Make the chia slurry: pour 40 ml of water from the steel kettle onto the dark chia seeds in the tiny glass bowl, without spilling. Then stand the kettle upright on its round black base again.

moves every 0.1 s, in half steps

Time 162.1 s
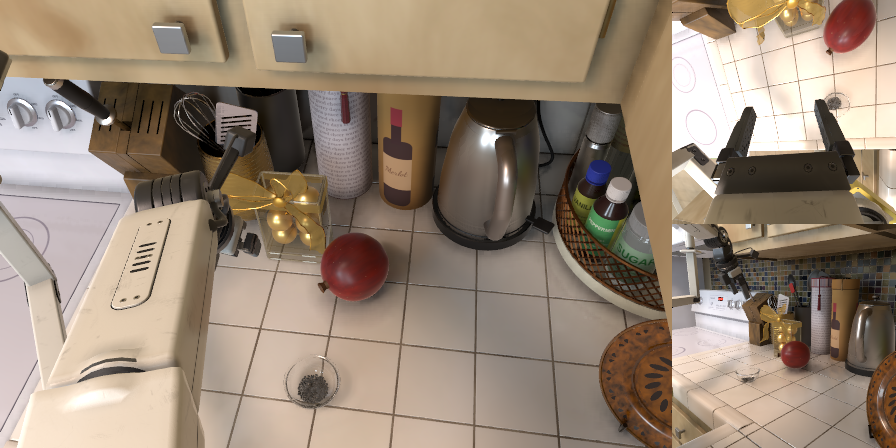C550 R458631357495587550596518479068

hold
R500500500499508504500
R500500500499522513500
R500500500497538521500
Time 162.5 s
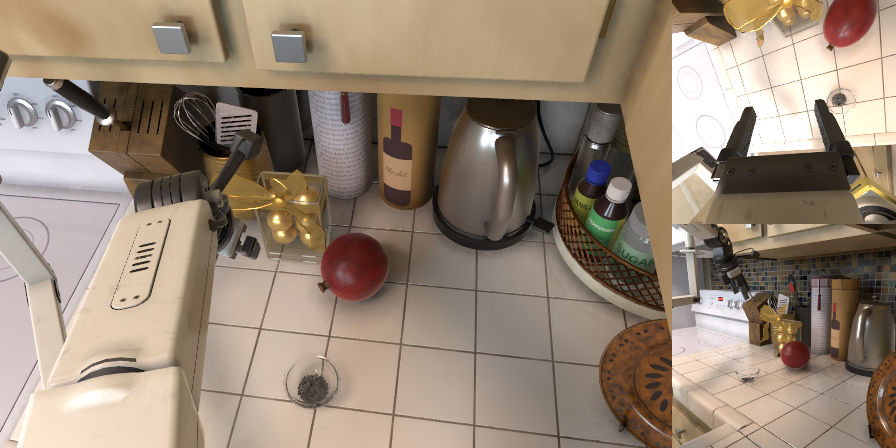C550 R458631357495586550592524468068

R500500500496554532500
R500500500496568540500
R500500500497578544500
R500500500495580545500
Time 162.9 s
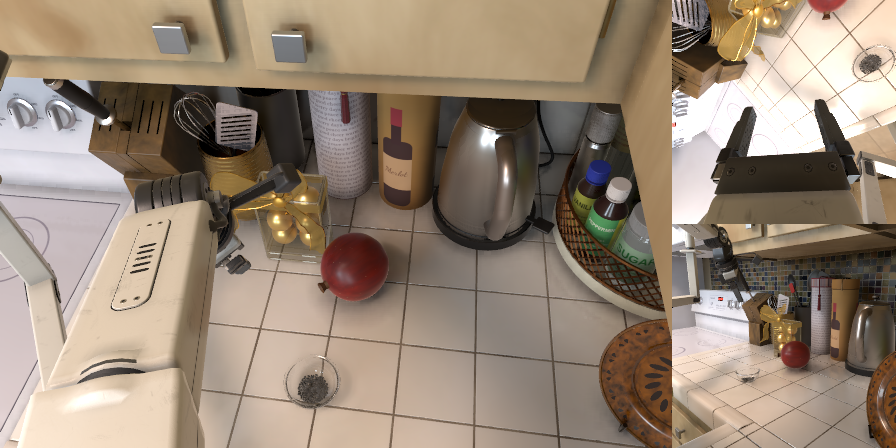C550 R458631357495586550553545428068

R500500500494582547500
R500500500494582547500
R500500500496582547500
R500500500496582547500
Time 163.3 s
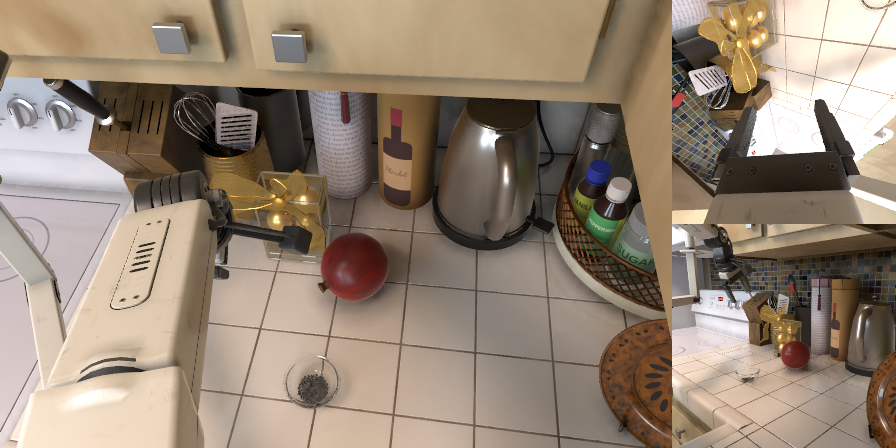C550 R458631357495587550486549414068

R500500500496582549500
R500500500496582549500
R500500500494582547500
R500500500494582547500
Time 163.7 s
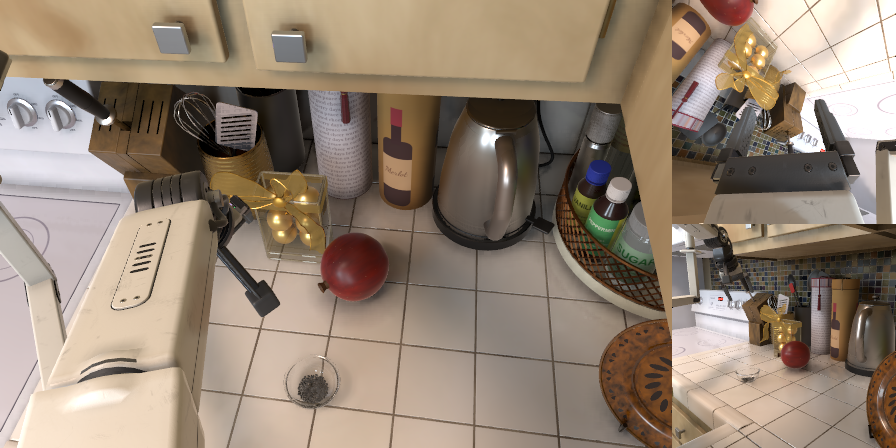C550 R458631357495587550425529441068

R500500500496582547500
R500500500496582547500
R500500500494582547500
R500500500494582549500
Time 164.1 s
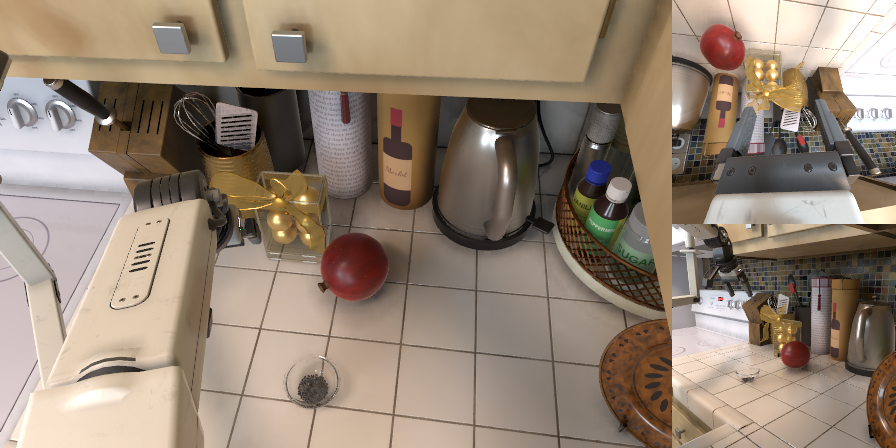C550 R458631357495587550400496496068

R500500500496582549500
R500500500496582547500
R500500500495580545500
R500500500495574543500
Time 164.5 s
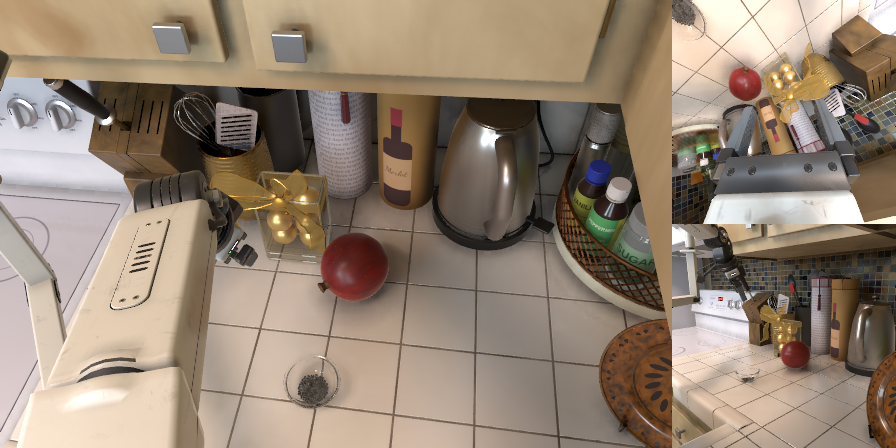C550 R458631357495587550422465552068

R500500500496564538500
R500500500497548528500
R500500500499534519500
R500500500501518510500
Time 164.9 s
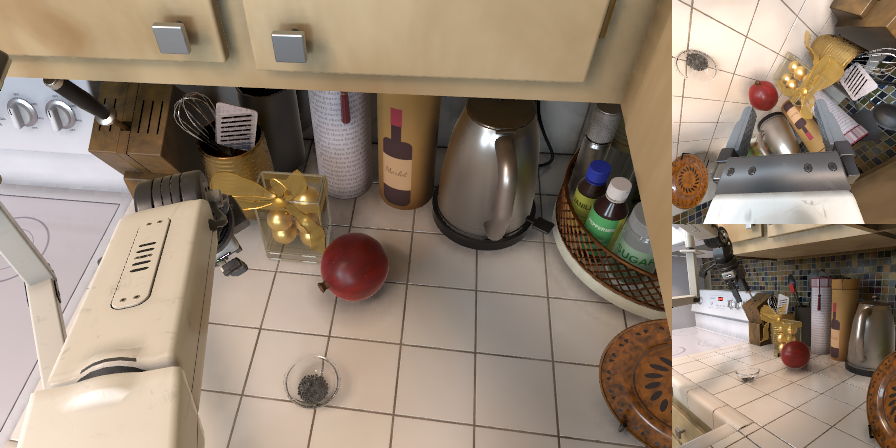C550 R458631357495586550451454574068

hold
hold
R503502503501502502489
R508504508503506505500
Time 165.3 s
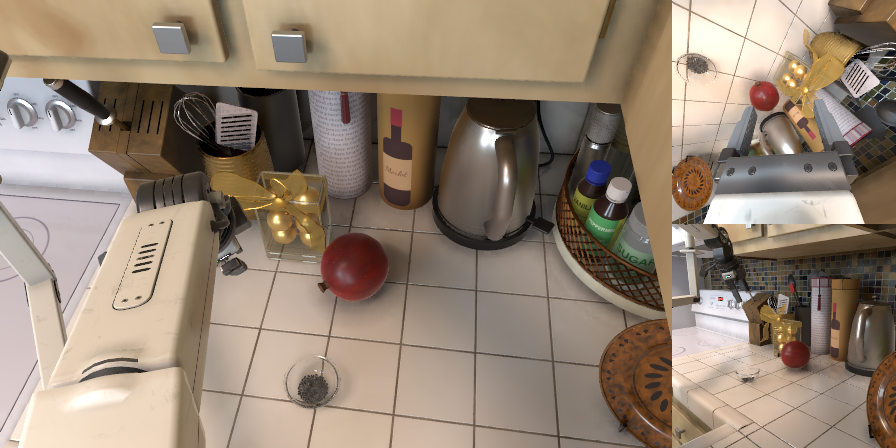C550 R458631357494586551453453575058

R514506515506512509500
R518508520509516512500
R523510525510520516500
R530510527513522517500
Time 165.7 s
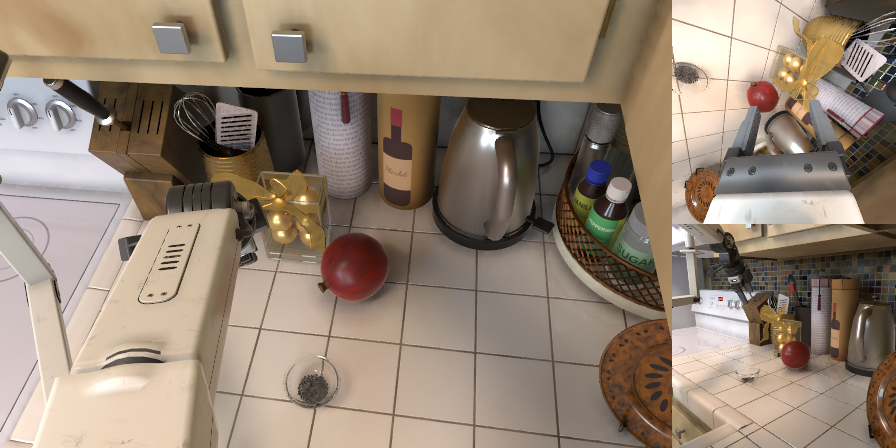C550 R462633362493582557468444576057

R534508528515524517500
R534508528515526517500
R534508526515526517500
R536506526515526517500
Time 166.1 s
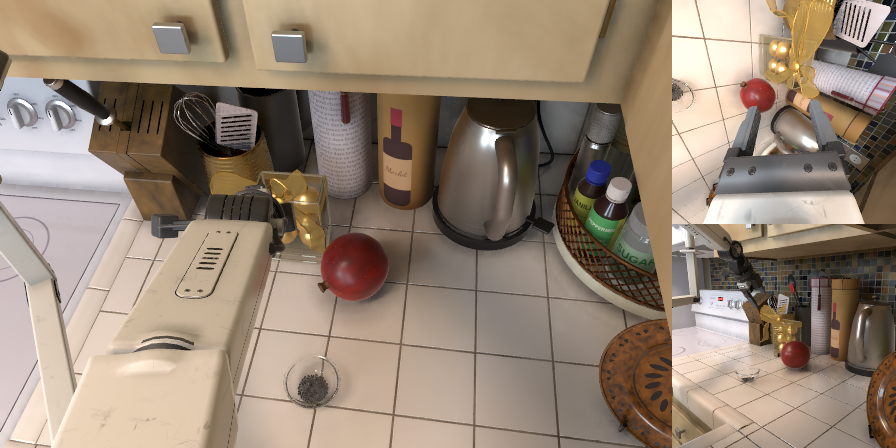C550 R470635368495574567491433573057

R536506526517526516500
R536506526517526516500
R536506526517526516500
R538504525517526516500
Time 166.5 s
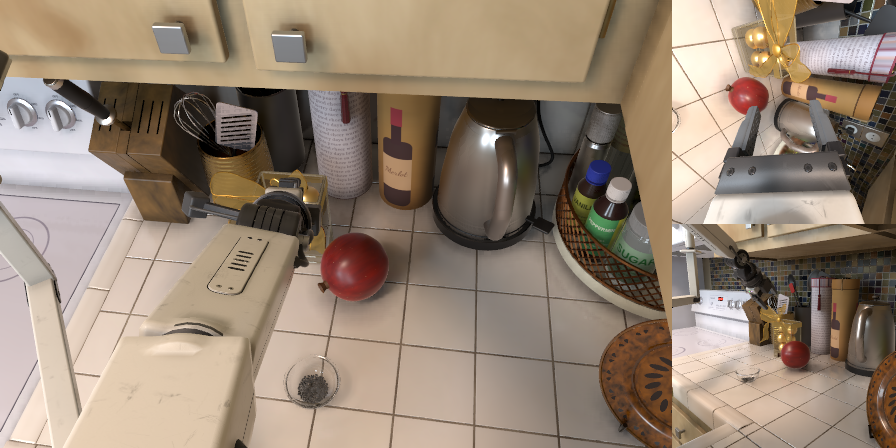C550 R478636374500565576513424564057

R535506524517526516500
R535504524517526516500
R537504523517526516500
R537506521516526514500
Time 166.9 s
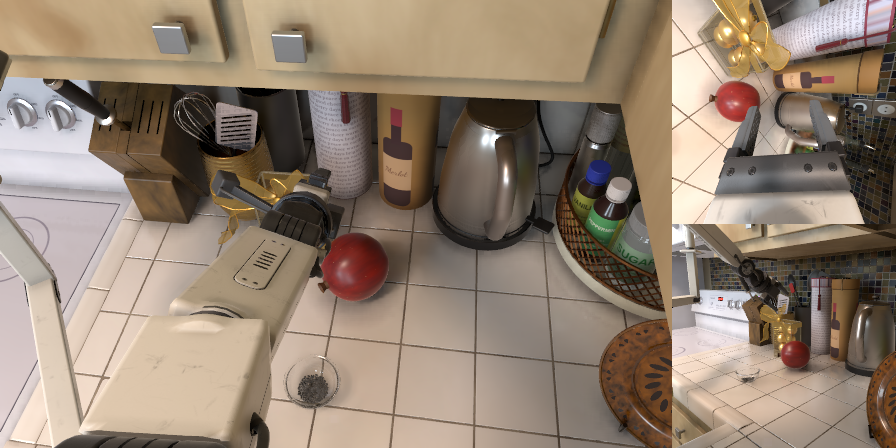C550 R485637379508555583534420550057

R537506521516526514500
R536506519516528514500
R536506519516528514500
R536508517516526514500
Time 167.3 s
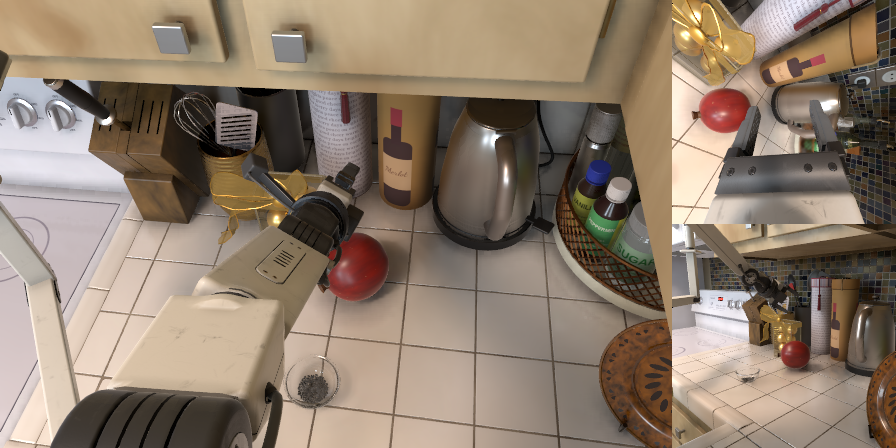C550 R493638383520547586552420531057

R536508517518526514500
R535508516518526514500
R537510513516528514500
R538510513516528514500
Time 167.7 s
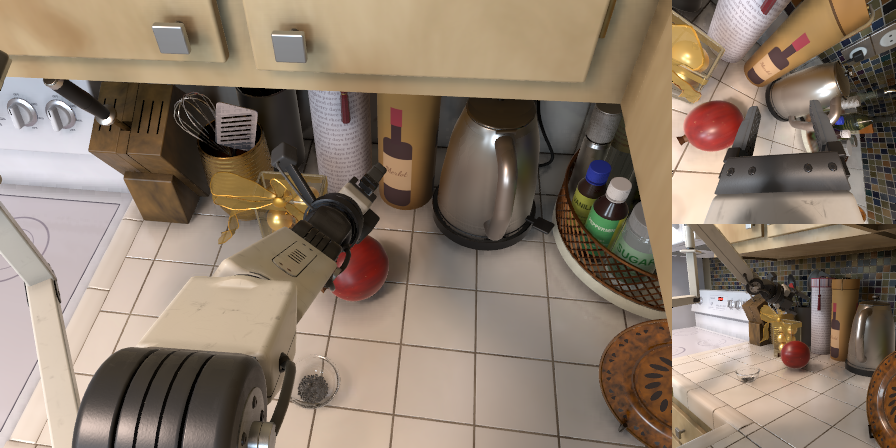C550 R501640386533539586564424510057

R538510513516528514500
R538510511516528512500
R537510509518526512500
R537510507518526512500
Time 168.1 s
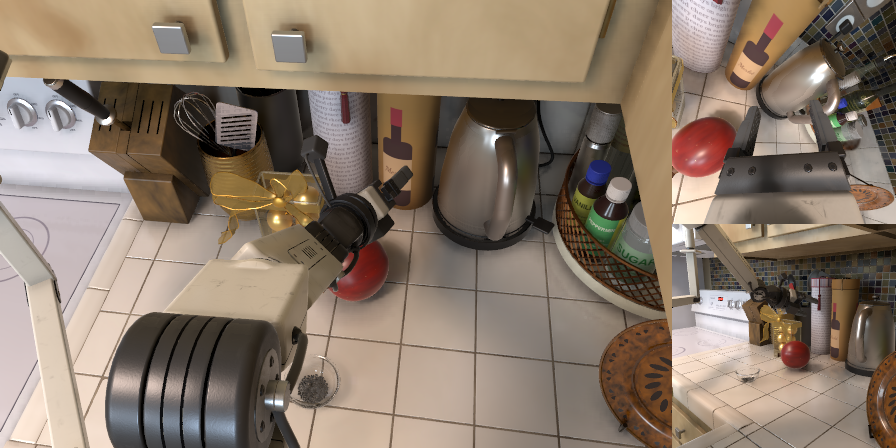C550 R509642389546532583571431486057

R539510506518528512500
R539510506518528512500
R536510505518528512500
R536510505518528512500
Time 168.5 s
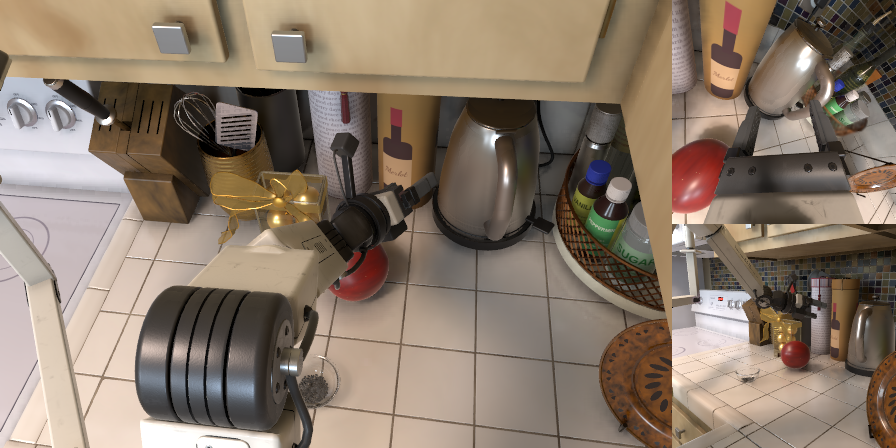C550 R518645390561526575572441463057

R536510505519526509500
R536510503519526509500
R536510503519528509500
R536508503519528509500
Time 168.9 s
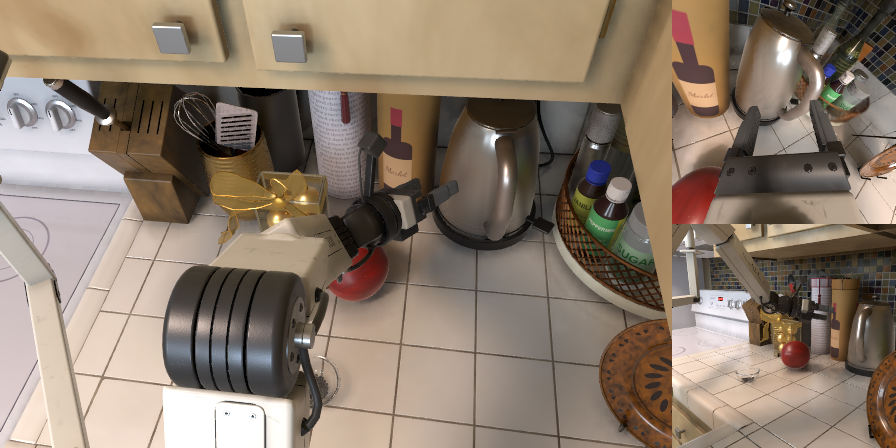C550 R526647391573521565566453441057

R533508501521526509500
R532508502521526509500
R532510502521526509500
R530510503521526509500
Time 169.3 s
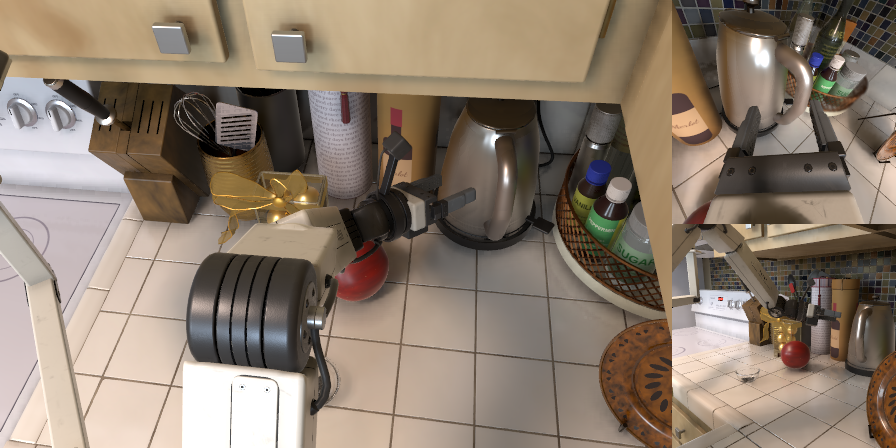C550 R533649391583518553555468423057

R527508501520526507500
R525508502520526507500
R523512502521526509500
R523514500523526508500
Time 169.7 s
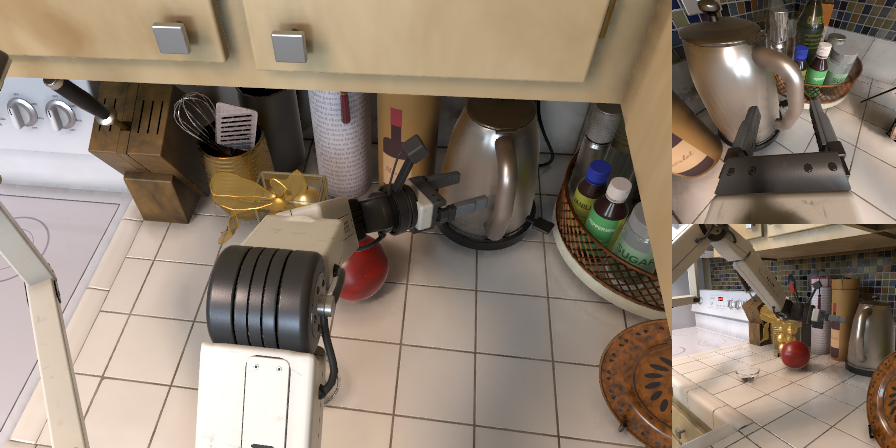C550 R538651392591516538540485410057

R520512499522526506500
R518512499520526507500
R515514500520526507500
R512516499520526507500
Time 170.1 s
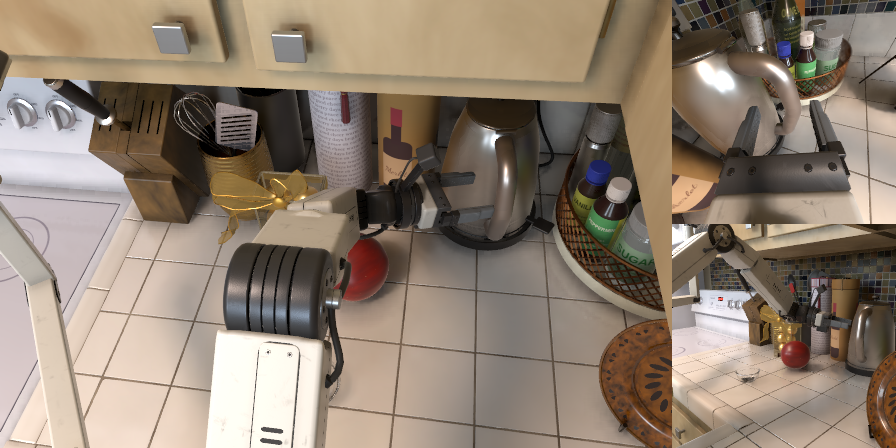C550 R542654392596516522522502402057

R508516500518522506500
R506514498516516504500
R504508499511512501500
R502506499507508502500
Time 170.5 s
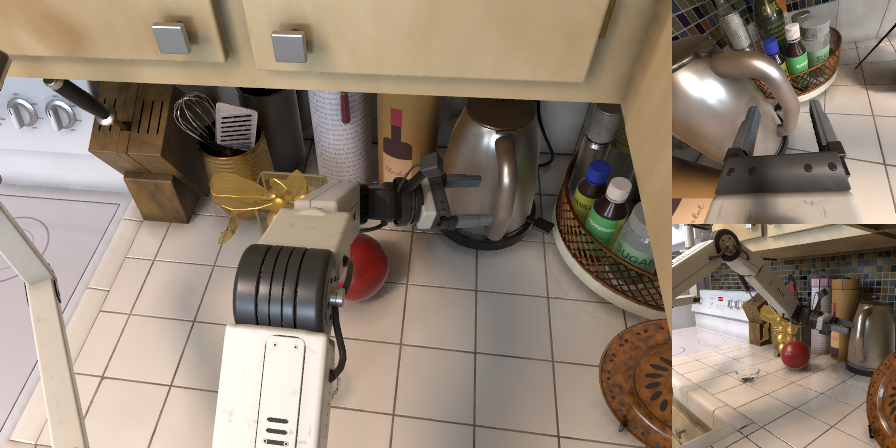C550 R543656391598517512510512401057

R500502500502504501500
R500502500
hold
hold
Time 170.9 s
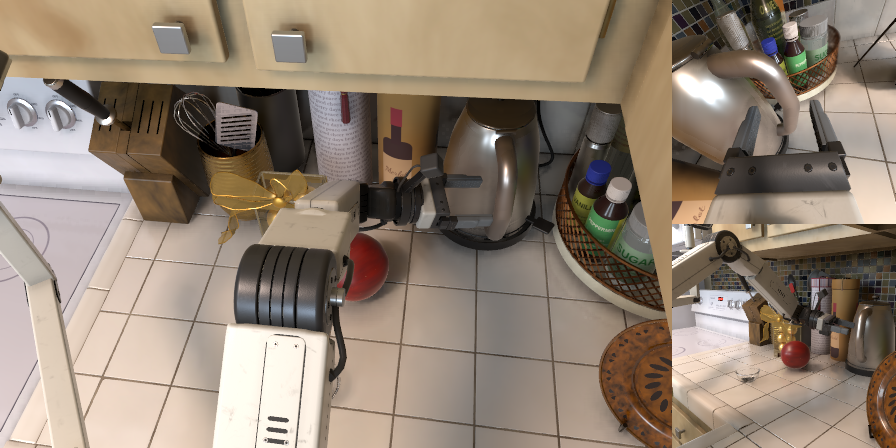C550 R543657391598517511509513401057

R504500501499502498500
R510502499501504496500
R518504499500508494500
R525504500500512492500
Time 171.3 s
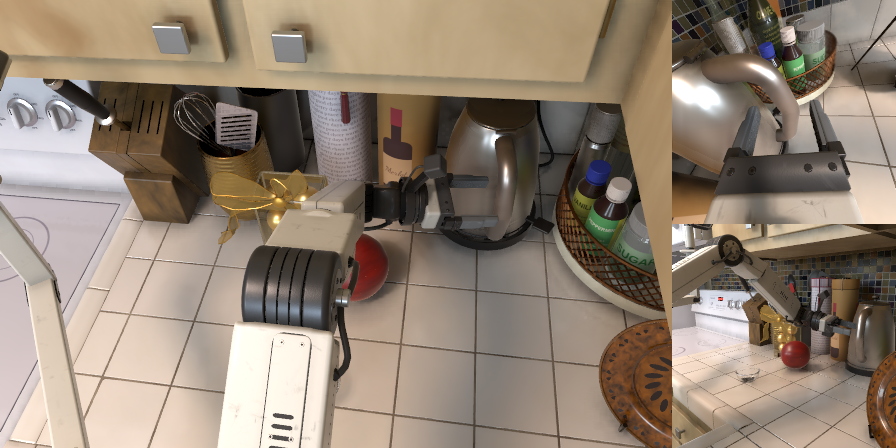C550 R546657391599514507505513401057

R529506501502514491500
R529506501502514491500
R529504501500512492500
R527502499500510492500
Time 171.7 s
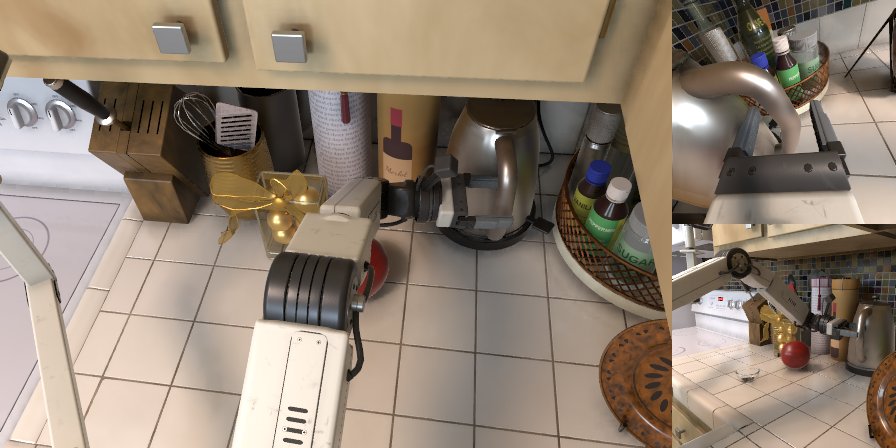C550 R552658391600508497496513401057

R520502499500506494500
R512502499499504496500
R506500500
hold
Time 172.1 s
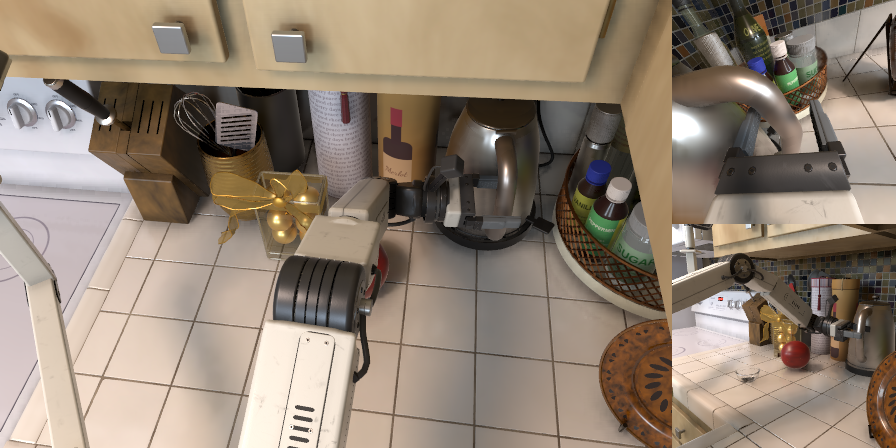C550 R555658391600505494494513401057

hold
R500500500500500500460
R500500500500500500460
R500500500500500500460
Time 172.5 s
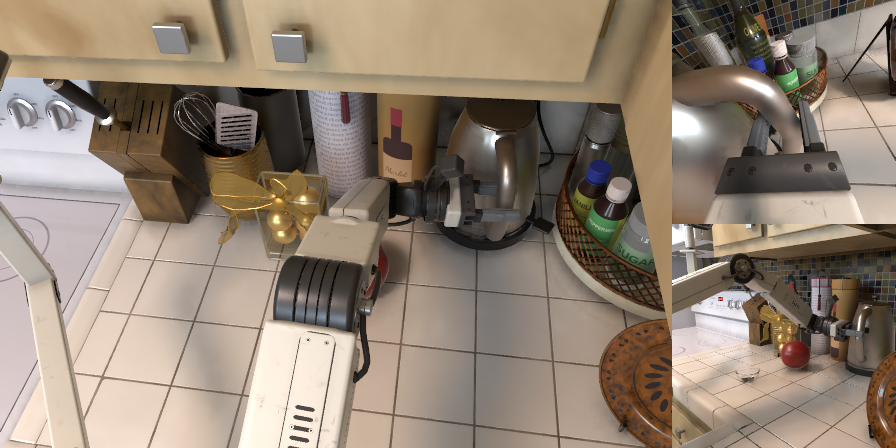C550 R555659391600505495494512401033

R500498500500500500490
R500498500502500499490
R500498500504500499490
hold
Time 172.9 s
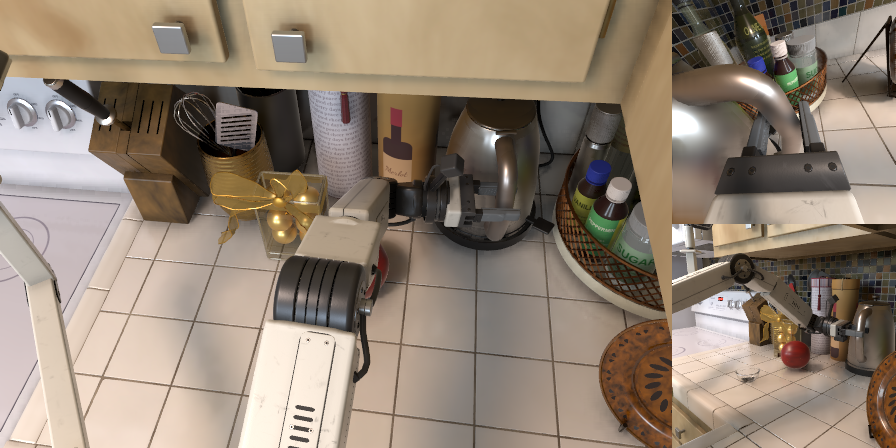C550 R555659391600505494494511401032

hold
hold
hold
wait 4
R500492500
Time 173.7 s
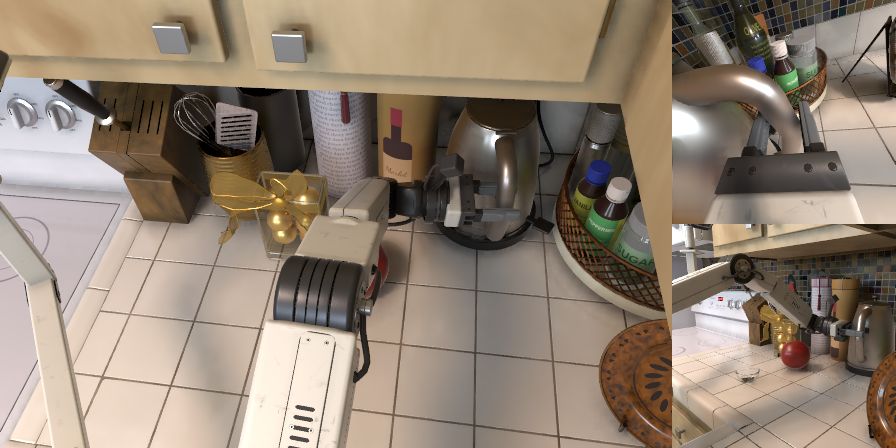C550 R555659391600505494494511401032

R499484498
R501468496
R500454492
R497452480
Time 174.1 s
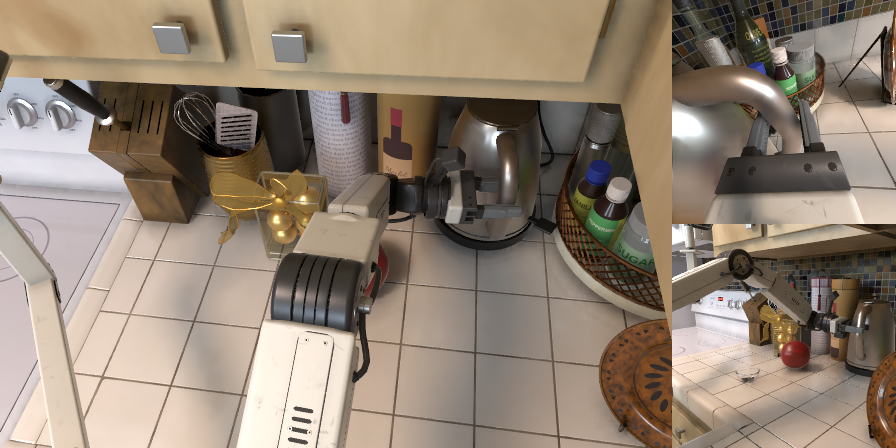C550 R555655390600505494494508401033

R491458467514500498500
R489466457
R488470454
R491476457
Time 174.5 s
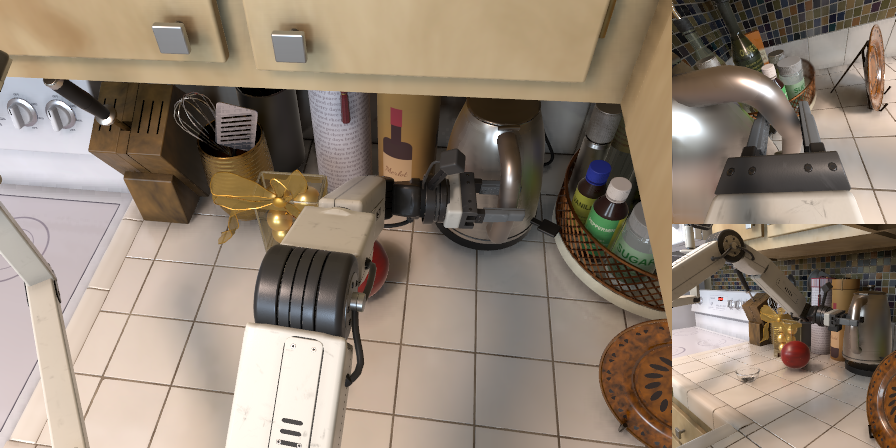C550 R553648382600505495494510401033

R492480463
R495484472
R495488483
hold
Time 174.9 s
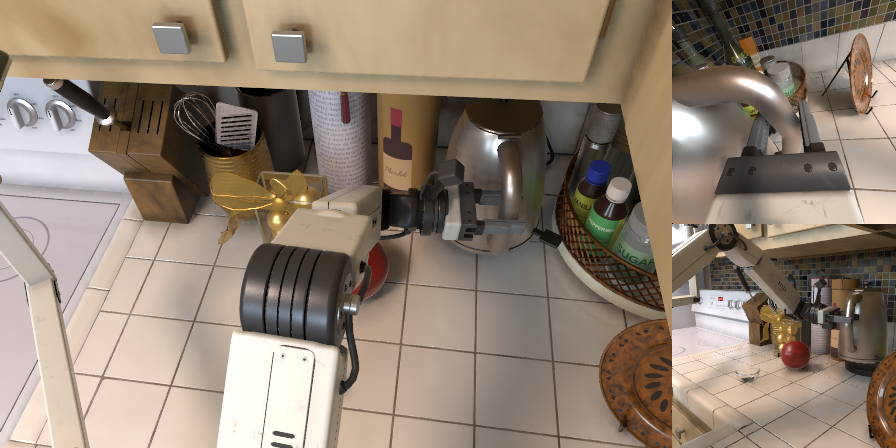C550 R551646375600505495494510401033

hold
R500494500510500499500
R500494500512500499500
hold
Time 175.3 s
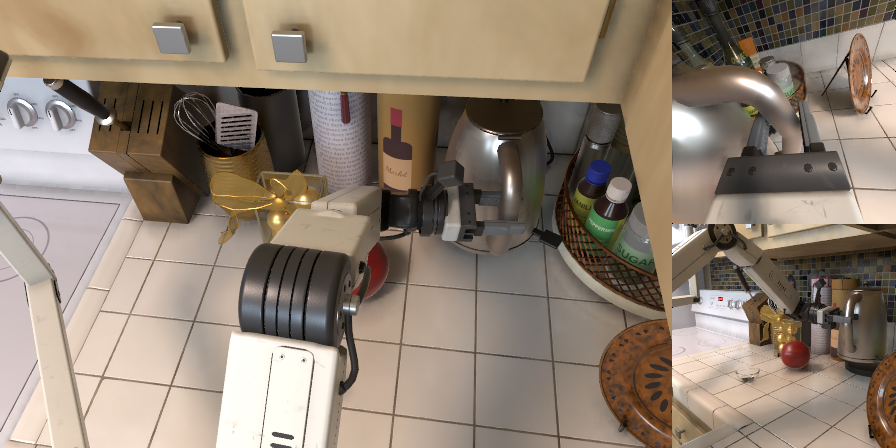C550 R551646375600505495494511401033

hold
R500492500508498498500
R500488500508494498500
R501484498506490498500
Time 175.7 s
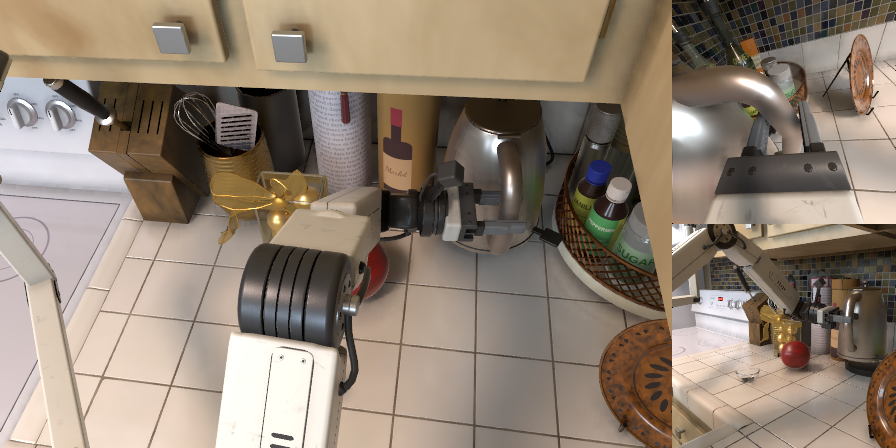C550 R551645375600505497496511401033

R501482498503488497500
R499480496499484496500
R497478495497480495500
R496476493497476495500
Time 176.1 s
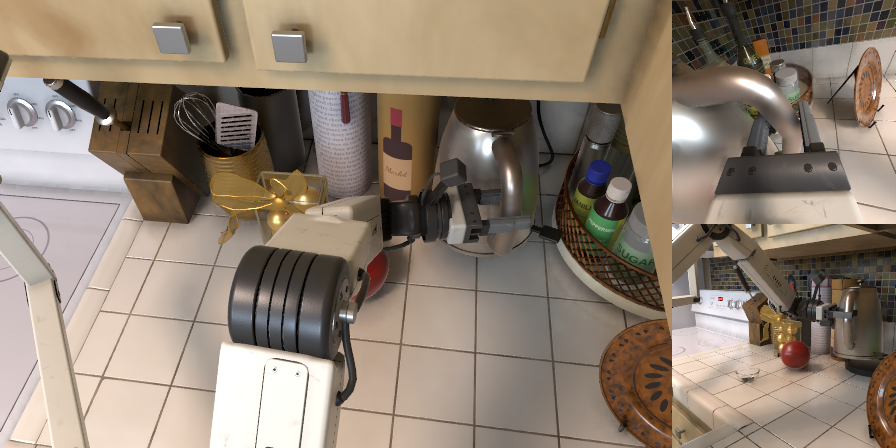C550 R551642374600503509509504400033

R496474493495474495500
R494472493493472496500
R492474494491472496500
R490474494491472496500
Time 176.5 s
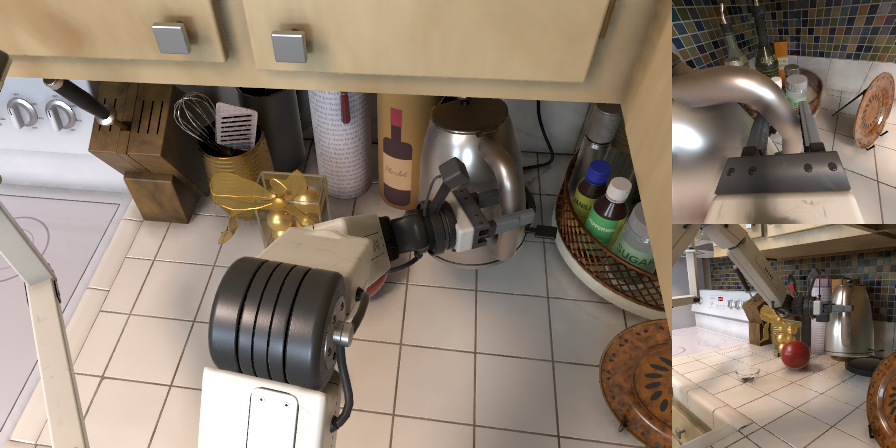C550 R550638373595501530530492405033

R488476493490472494500
R488478493490472494500
R488480493490474494500
R486480493490474492500
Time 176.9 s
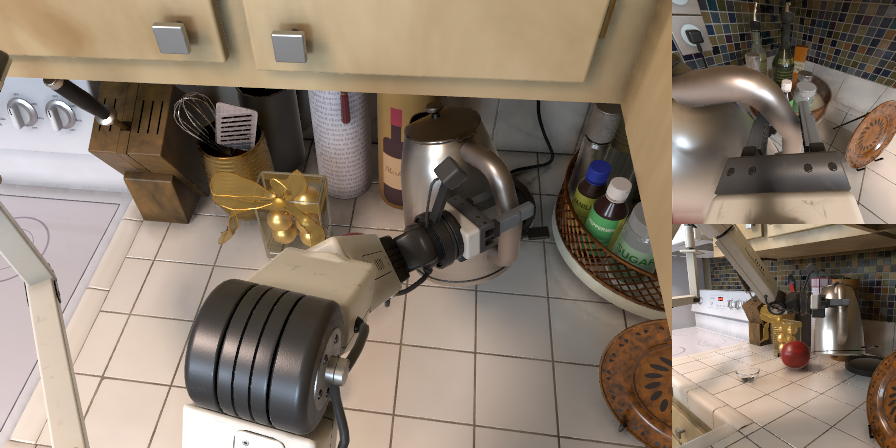C550 R547634372587501549548478415033

R484482494489474490500
R484482494489474489500
R482482496491474488500
R480486495491476488500
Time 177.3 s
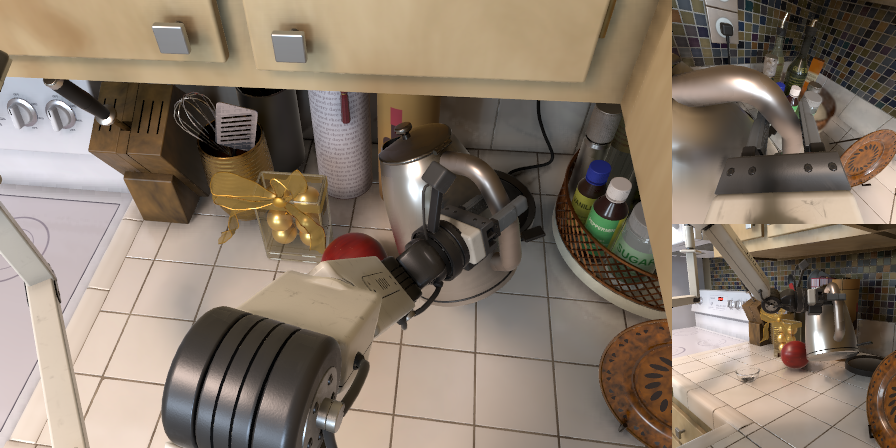C550 R543632370575500566561462431033

R480486495488476487500
R480488495488476487500
R480488495490476484500
R476492494490476484500
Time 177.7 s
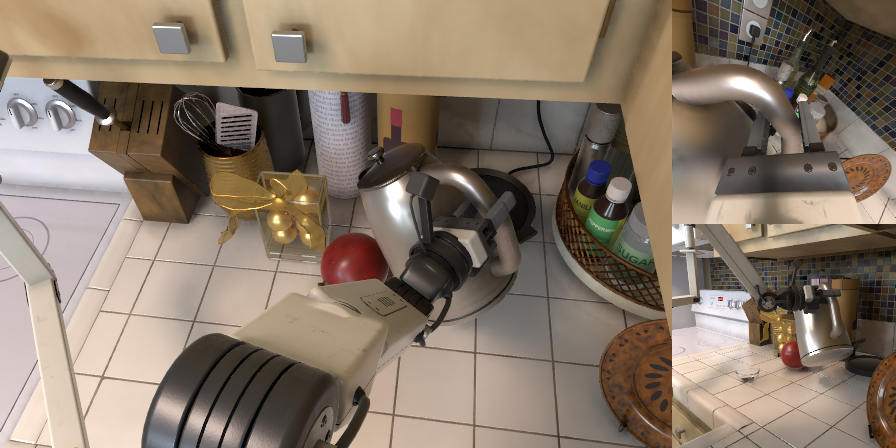C550 R539630369561499579567447448032

R476492494489476482500
R476490494491476482500
R475492492491476482500
R473494493493474481490
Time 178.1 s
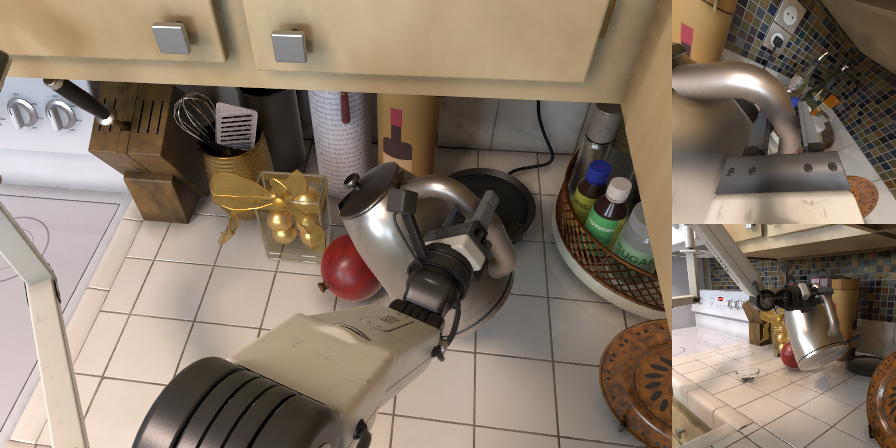C550 R533629368545499589566433466030

R473494493492474479500
R471494493494476479500
R471494493495476481500
R473494493497474480490
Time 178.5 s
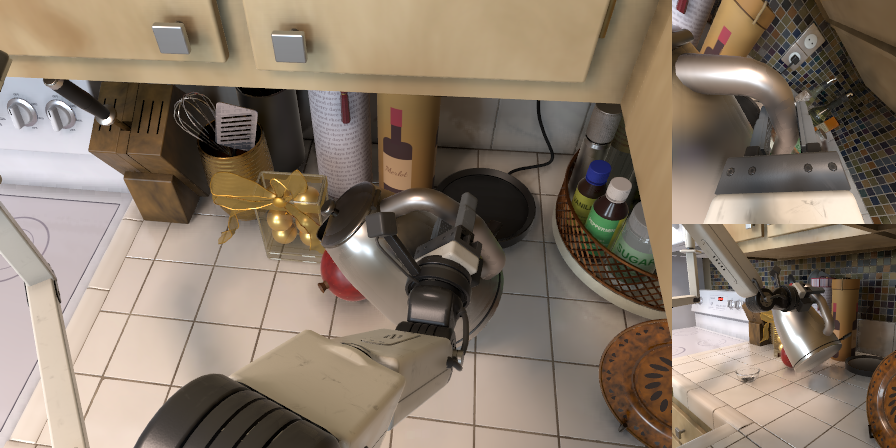C550 R527629366527498596558421483027

R475494490499476480490
R473496491499476480490
R473496493499474480500
R475496492501476481500
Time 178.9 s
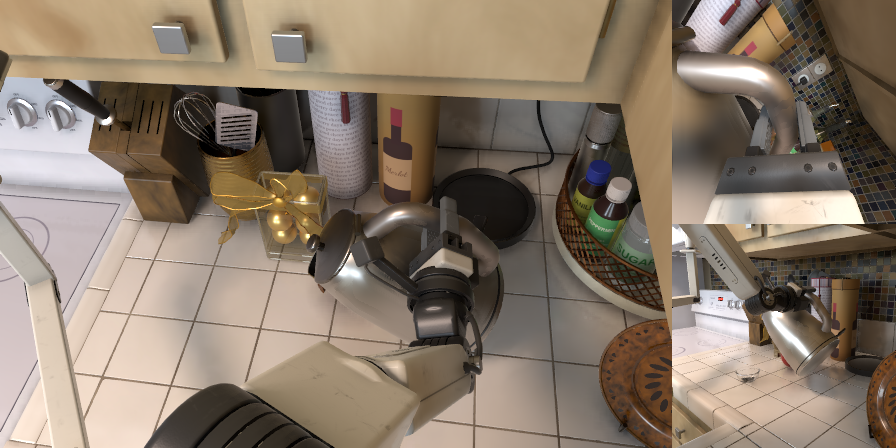C550 R521629364507498600547412495027

R477496492502478483500
R479498491500480485500
R483498492501484487500
R486498493503486489500
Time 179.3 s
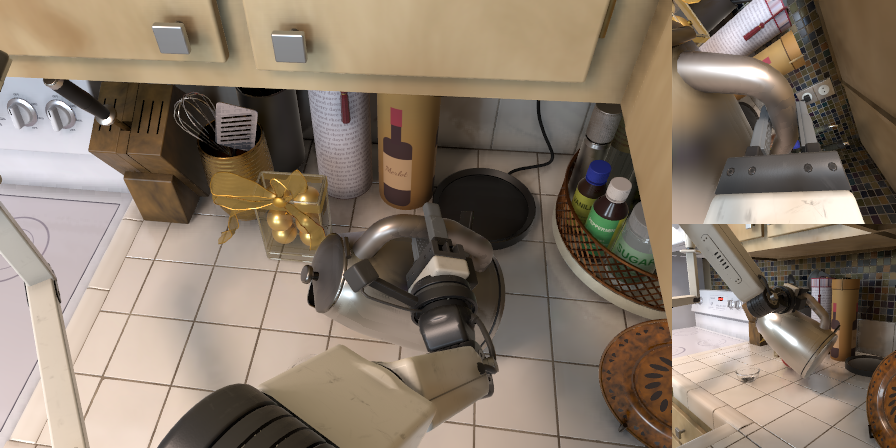C550 R517630362491498600537407501027

R488498493503486489500
R487498491499486490500
R485498491497486490500
R485498491499486490500
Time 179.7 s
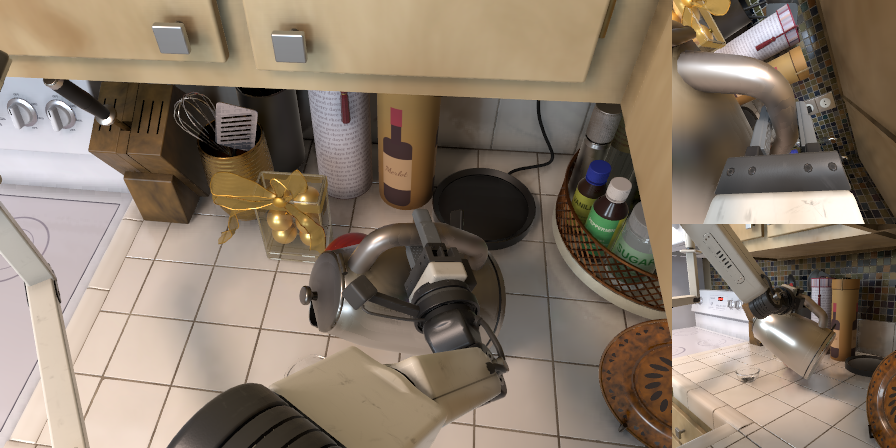C550 R514630360480500598530405505027

R487498491503484489500
R489500490504486491500
R489500490502488491500
R492498492500490492500
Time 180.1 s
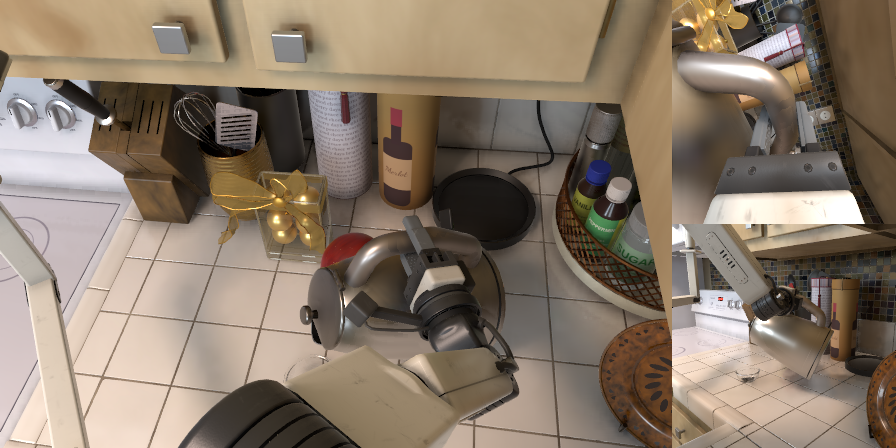C550 R511631358470500595523403507027

R495498495500492494500
hold
R498496499
R499494498501500498500
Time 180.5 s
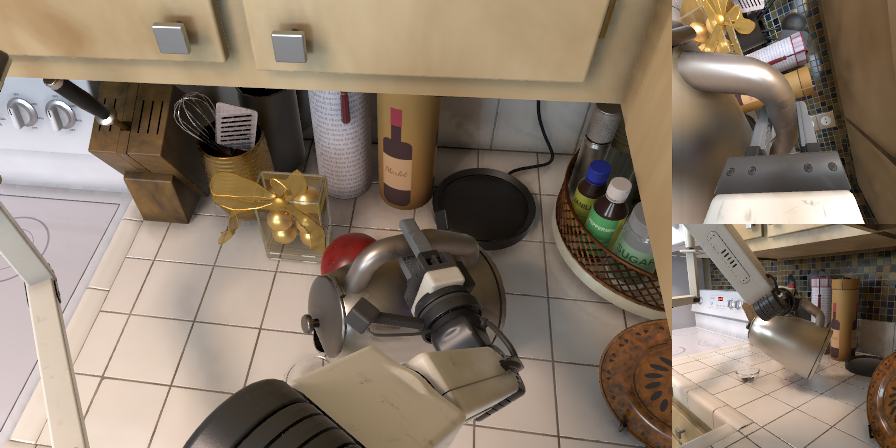C550 R510631358467501594521402508027

hold
R500496500
hold
hold
